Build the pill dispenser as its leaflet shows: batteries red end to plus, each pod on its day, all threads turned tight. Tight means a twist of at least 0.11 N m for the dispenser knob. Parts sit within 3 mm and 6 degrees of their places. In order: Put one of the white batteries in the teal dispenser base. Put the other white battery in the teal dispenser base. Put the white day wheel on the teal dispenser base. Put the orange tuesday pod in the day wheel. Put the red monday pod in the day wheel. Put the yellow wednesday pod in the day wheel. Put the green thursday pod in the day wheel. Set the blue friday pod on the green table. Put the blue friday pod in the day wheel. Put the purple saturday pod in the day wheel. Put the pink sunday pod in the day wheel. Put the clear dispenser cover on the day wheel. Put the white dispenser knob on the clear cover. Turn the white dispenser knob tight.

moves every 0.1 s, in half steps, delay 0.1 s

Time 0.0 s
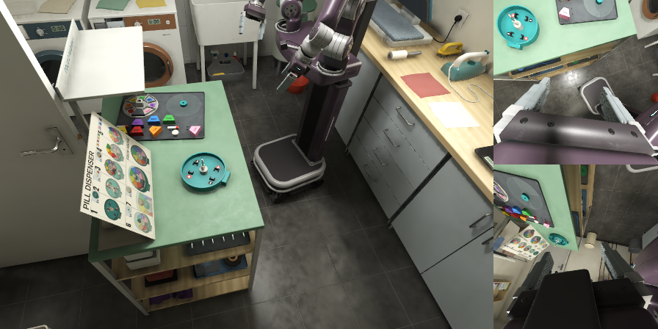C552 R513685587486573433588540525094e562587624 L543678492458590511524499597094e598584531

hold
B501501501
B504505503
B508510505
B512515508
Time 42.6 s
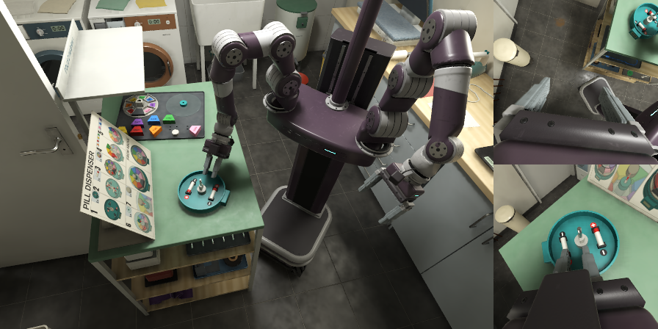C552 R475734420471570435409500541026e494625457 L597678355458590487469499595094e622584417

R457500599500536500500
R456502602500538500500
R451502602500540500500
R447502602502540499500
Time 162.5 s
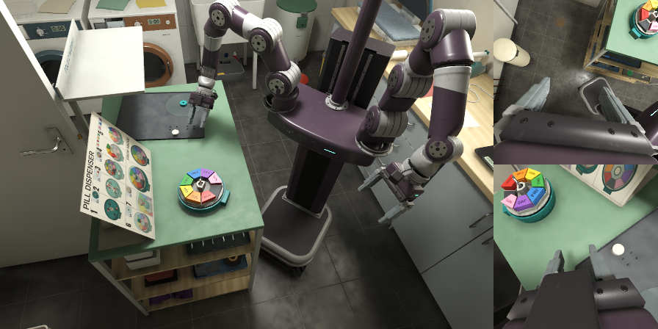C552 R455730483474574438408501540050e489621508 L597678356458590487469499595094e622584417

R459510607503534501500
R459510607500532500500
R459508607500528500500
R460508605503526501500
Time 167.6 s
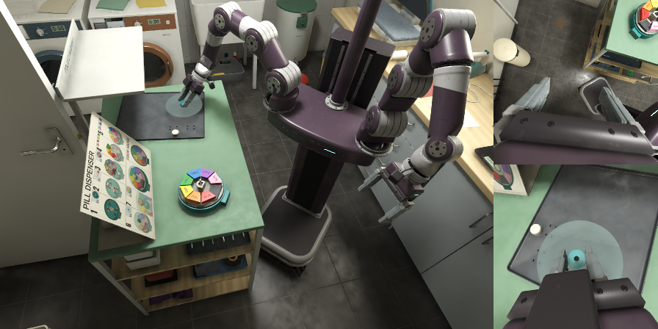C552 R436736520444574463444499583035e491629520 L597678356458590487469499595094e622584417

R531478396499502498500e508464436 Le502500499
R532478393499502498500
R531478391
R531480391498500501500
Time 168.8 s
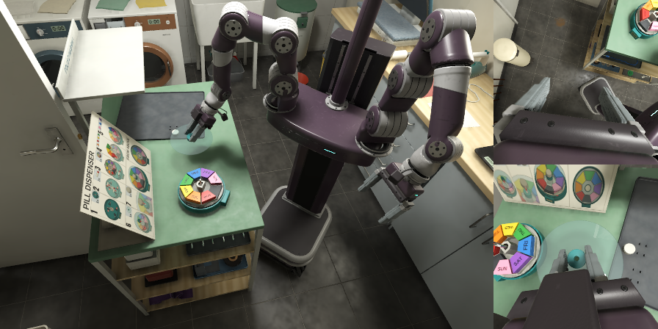C552 R454724453444574462443499582035e500613474 L597678355458590487469499595094e622584417

R532480393497492499500
R531480394
R528482398498496501500
R527484400498496501500
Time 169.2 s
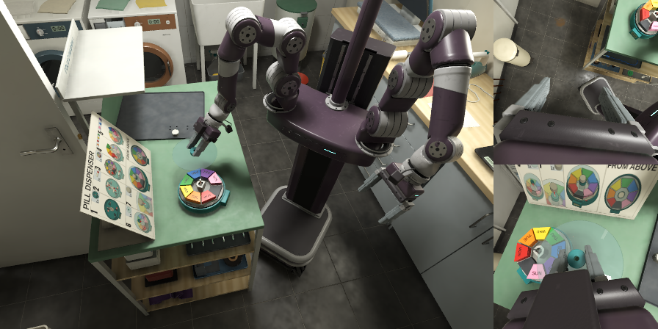C552 R459721434446574460440500580035e505611463 L597678355458590487469499595094e622584417

R527490405
R524498411
R520510425
R512518452
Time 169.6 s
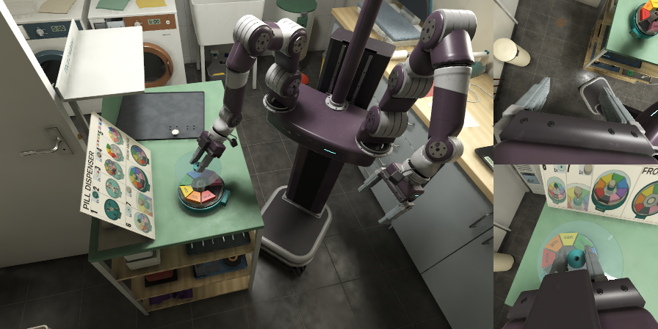C552 R465720414446574460439499579035e512611451 L597678355458590487469499595094e622584417

R505522479
R500514496
R501506502
hold
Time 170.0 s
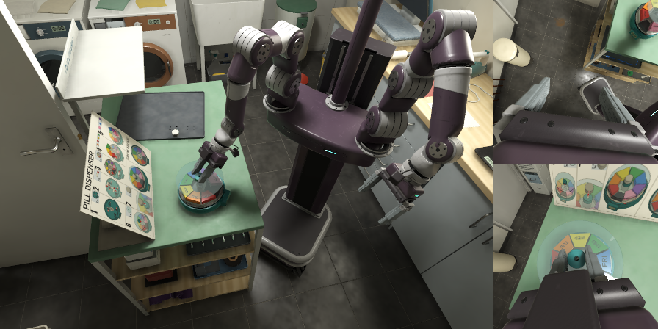C552 R466724408447574459439500579035e511614445 L597678355458590487469499595094e622584417

hold
hold
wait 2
R500498504
hold
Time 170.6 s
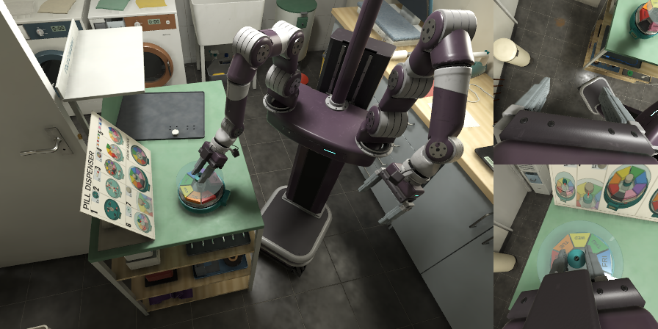C552 R466724408447574459439500579035e511615445 L597678355458590487469499595094e622584417

hold
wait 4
R501502502
R502506504
R502508504
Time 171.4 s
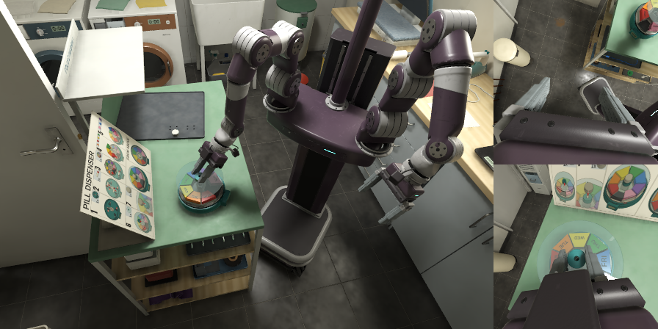C552 R466725408447574459439500579035e511615445 L597678355458590487469499595094e622584417

R501508502
R500512500
R501518502
R501524502
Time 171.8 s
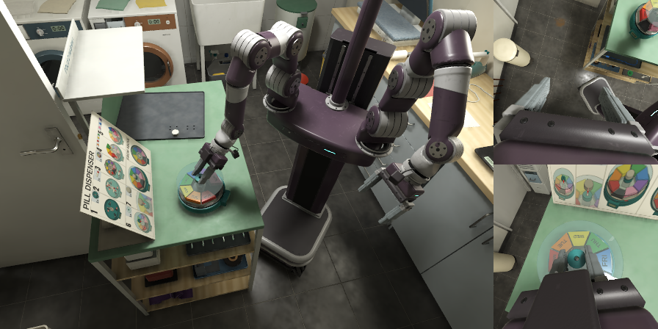C552 R466728408447574459439500579035e509618443 L597678355458590487469499595094e622584417

R501526502
R503520501
R501512502
hold
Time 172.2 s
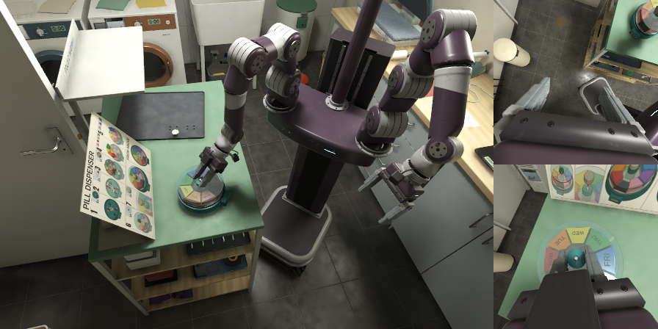C552 R466732408447574459439500579035e507621442 L597678355458590487469499595094e622584417

R501500502
hold
hold
R501500502500500500513
hold
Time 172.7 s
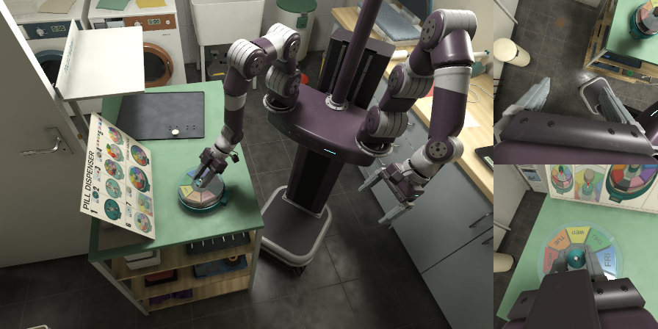C552 R466733408447574459439500579035e507622441 L597678355458590487469499595094e622584417

hold
hold
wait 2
R501488502
R501472502
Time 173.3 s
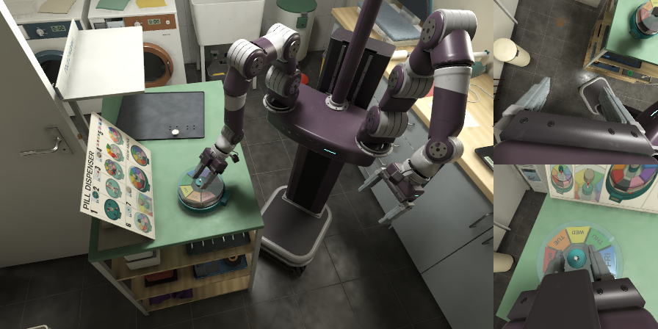C552 R466733408447574459439500579048e507622441 L597678355458590487469499595094e622584417

R499454503
R498444508501496502500
R488456532506490506500
R475476555513484511500
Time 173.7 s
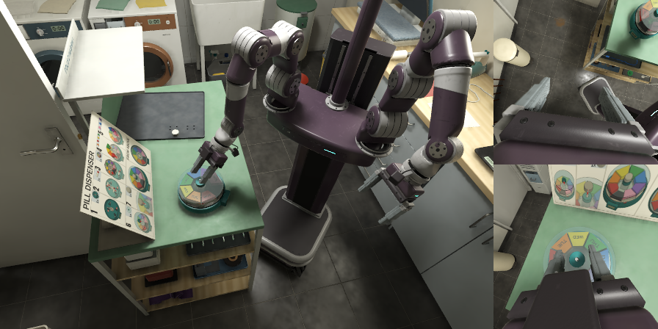C552 R466724409447574458437499578048e510615445 L597678355458590487469499595094e622584417

R471496567521484509500
R471504567530484504500
R472508566535486501500
R472510566535486501500
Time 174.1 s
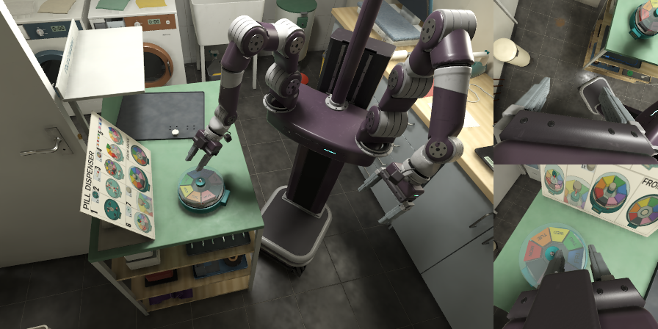C552 R459723424449579466428481566048e507611455 L597678355458590487469499595094e622584417

R473512567533484498500
R471512568534482495500
R470514569533482493500
R471514571532482492500
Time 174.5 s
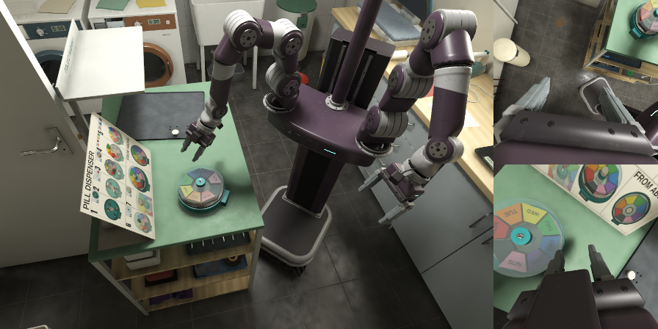C552 R454725437454586477420471553048e504610459 L597678355458590487469499595094e622584417

R471514571531480490500
R469514572528478489497
R470514574526478485500
R469514576524476485500e458508528 Le498500501
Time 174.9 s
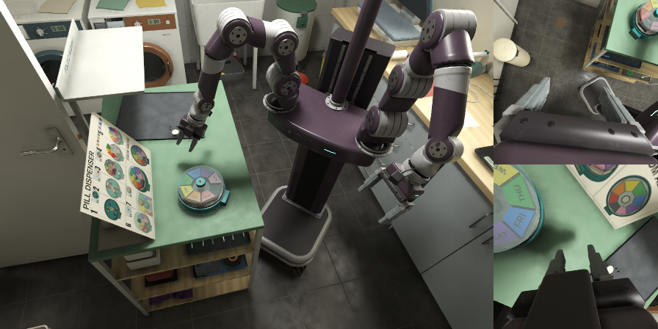C552 R448729451464593489411469533045e498611464 L597678355458590487469499595094e622584417

R467514577521474484500e446506530 Le501500502
R467516580520474482500e451514536
R467516580514472481500
R468516579512472480500
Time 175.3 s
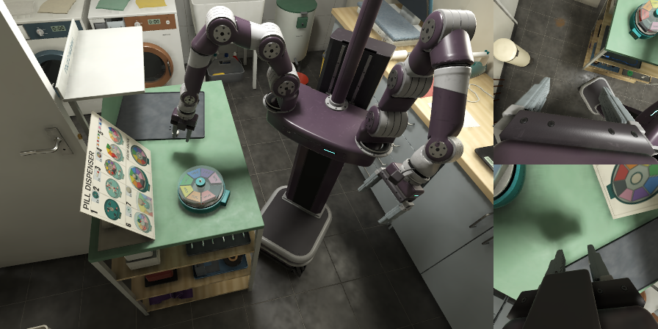C552 R442732466477597497403478512045e488613470 L597678355458590487469499595094e622584417

R470516574510470481500
R471518571510470481500
R473522567506472483500
R476522559503476485500
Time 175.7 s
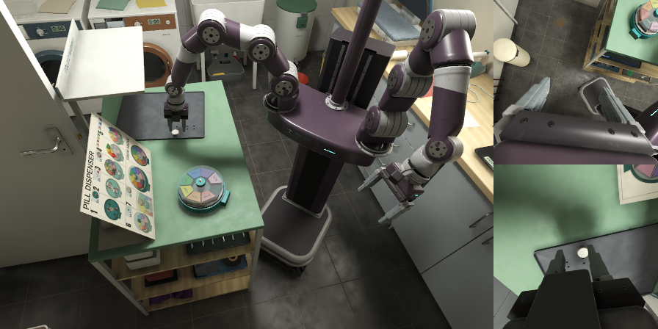C552 R436736481492600500401492489045e481620478 L597678355458590487469499595094e622584417

R483520544503482489500
R491516525502488495500
R497510511
hold
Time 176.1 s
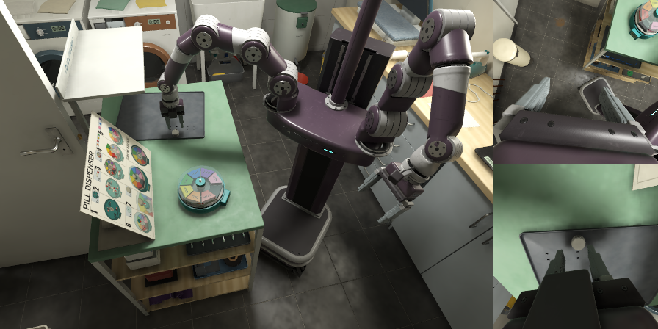C552 R433741489500600500403500477045e475627484 L596678356458590487469499595094e622584417

R502498499500500500500
hold
hold
hold
hold
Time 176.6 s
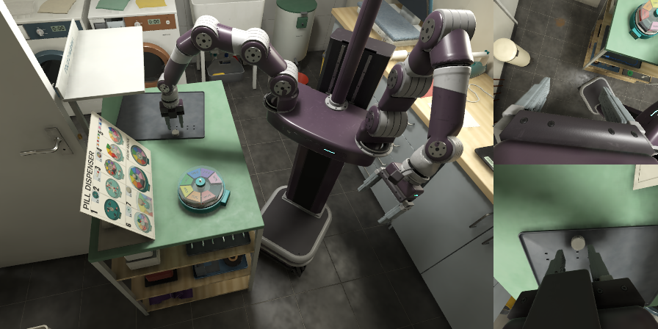C552 R432741489500600500403500477045e475628484 L597678355458590487469499595094e622584417

hold
hold
R504496498
hold
hold
R503498501
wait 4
R497506499
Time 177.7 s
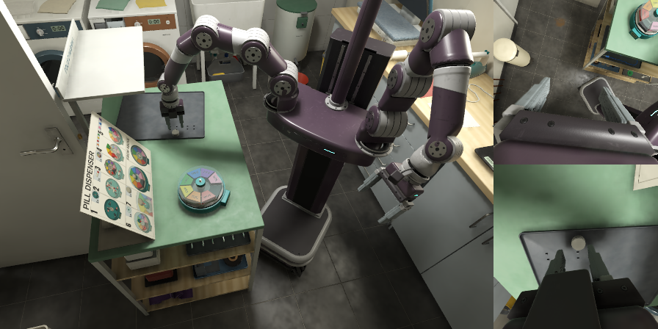C552 R433741489500600500403500477045e475627484 L597678356458590487469499595094e622584417

R494516497
R494532497
R496542497
R499538498
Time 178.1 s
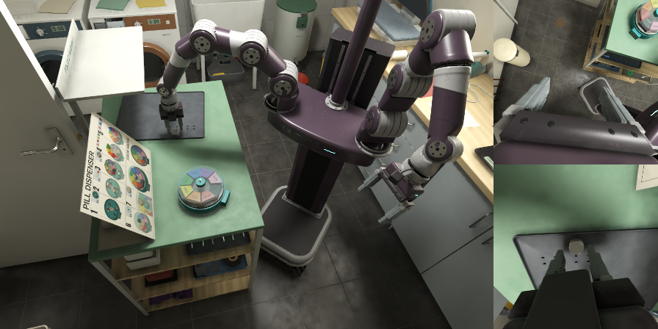C552 R431747489500600500403500477045e472633484 L597678355458590487469499595094e622584417

R500526500501500502500
R503512501
hold
hold
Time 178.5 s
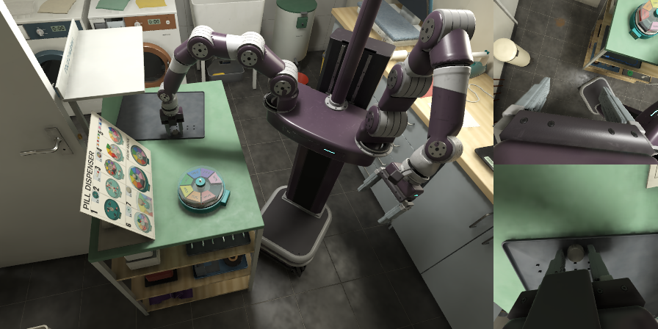C552 R431751489500600500403500477045e471636484 L597678356458590487469499595094e622584417

hold
R502498499500500500460
R502498499500500500460
R503498501500500500469
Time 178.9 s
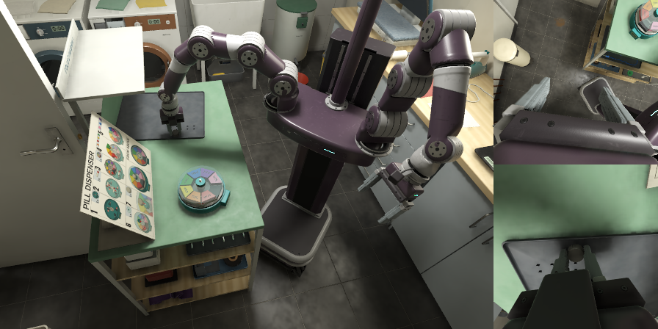C552 R431751488500600500403500477031e471636484 L597678356458590487469499595094e622584417

R503496501
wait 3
R502486499
R503472496
R508456486500496500500
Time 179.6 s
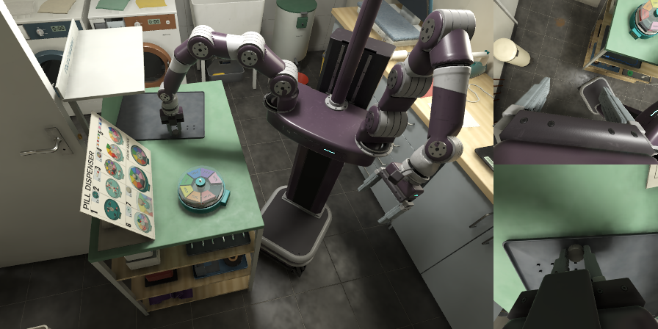C552 R431750489500600500403500477031e472635484 L597678356458590487469499595094e622584417

R518450470500490500500
R528454448500482500500
R536464432499476498500
R542470422499472498500
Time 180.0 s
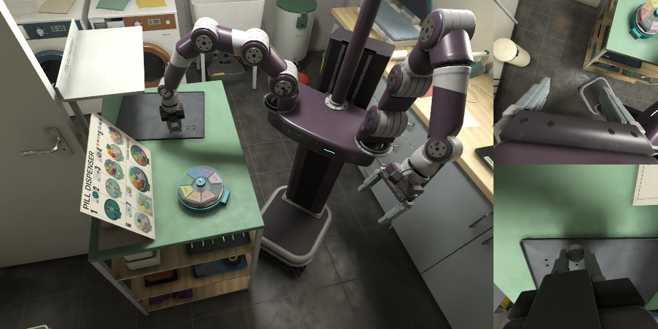C552 R434741482499600500404499471031e476627480 L597678356458590487469499595094e622584417

R543472417499470498500
R545474411500468500500
R547474408499466498500
R548474405499464498500
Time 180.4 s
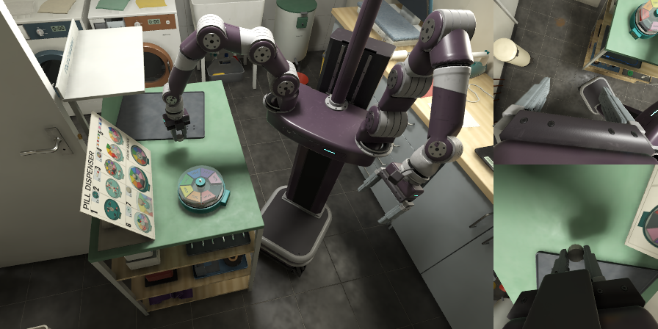C552 R442735465499600501413500451031e481619469 L597678355458590487469499595094e622584417

R548476405499462498500
R548478405499462498500
R549478407499462498500
R547478408497462499500
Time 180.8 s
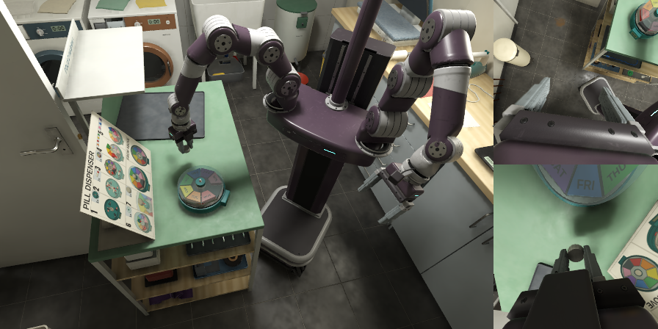C552 R453730443499600501431501428031e490613455 L597678355458590487469499595094e622584417

R545476409497462499500
R546480410499462498500
R543482412499464498500
R540486419499468498500
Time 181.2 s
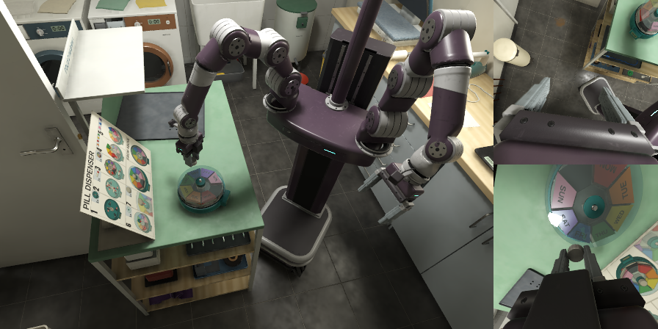C552 R461726426499600501450500413031e496612447 L597678355458590487469499595094e622584417

R537492427497472499500
R528502448497480499500
R516510471497488499500
R507508487
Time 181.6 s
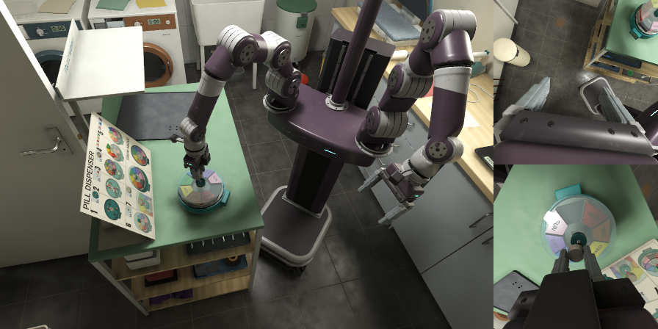C552 R468725411499600501468501405031e501612440 L597678355458590487469499595094e622584417

R503502496500498500500
hold
hold
hold
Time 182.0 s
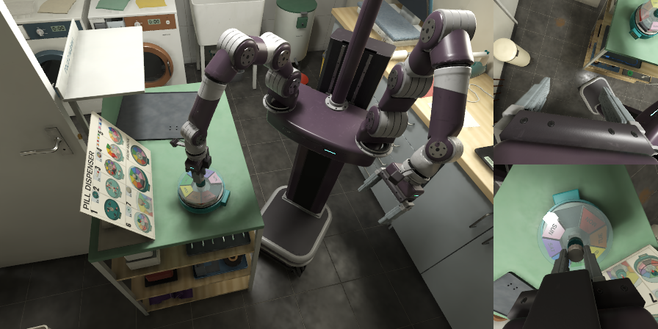C552 R468726409500600500471500404031e501613438 L597678355458590487469499595094e622584417

hold
R500500504
hold
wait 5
R501504502499500498500
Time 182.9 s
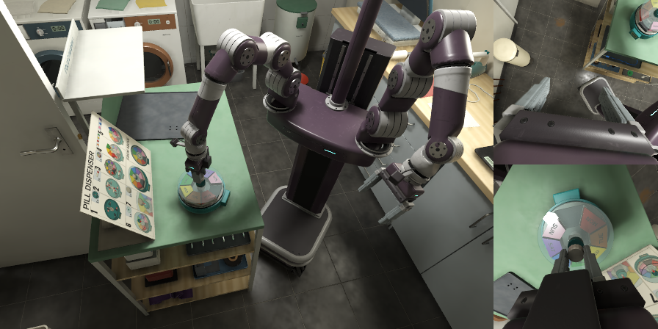C552 R468726410500600501471500404031e500613438 L597678355458590487469499595094e622584417

R501508502498500496500
R501510502
R500510500
R501510502
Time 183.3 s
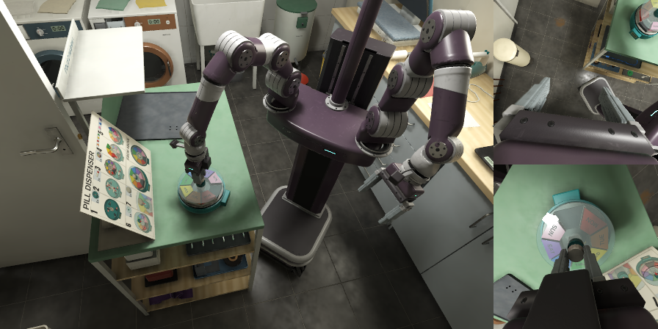C552 R468728410501600500471500404031e499615438 L597678355458590487469499595094e622584417

R501510502
R501506502
hold
hold
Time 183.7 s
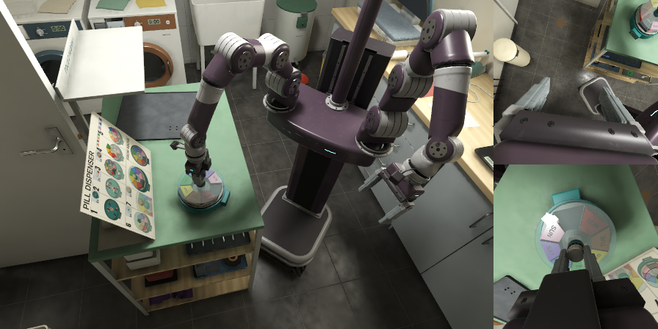C552 R468729410501600500471500404031e499616437 L597678355458590487469499595094e622584417

R501502502500528500500
R501502502500558500500
R501502502502586499500
R500502500502604499500
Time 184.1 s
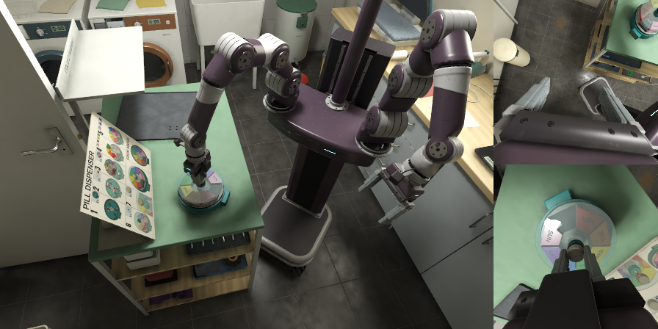C552 R468730410501600500446500416031e499616437 L597678355458590487469499595094e622584417

R500502500502612499500
R500502500502614499500
R500502500502614499500
R500502500502614499500
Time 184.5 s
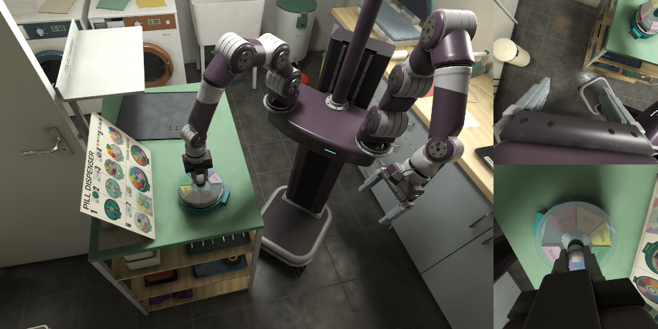C552 R468730410501600500402501480031e499616437 L597678355458590487469499595094e622584417

R500502500501616497500
R500502500499616498500
R500502500500616500500
R498502501500614500500
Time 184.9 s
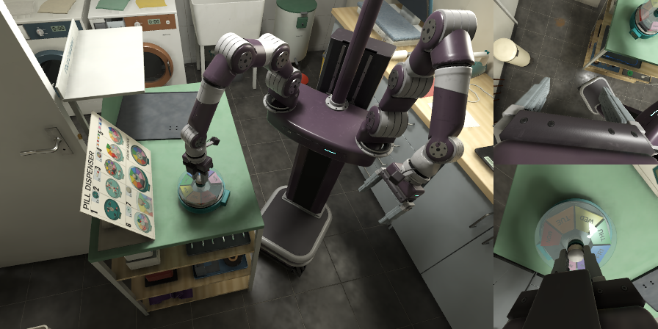C552 R469730410501600500426500567031e499616437 L597678355458590487469499595094e622584417

R498502501500614500500
R498502501500616500500
R498502501500616500500
R498502501500614500500
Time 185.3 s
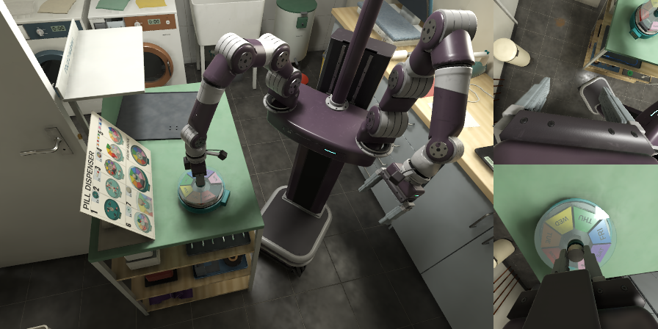C552 R469730410501600500489500599031e499616437 L597678355458590487469499595094e622584417

R498502501500614500500
R498502501502616499500
R498502501502616499500
R499502503502614499500
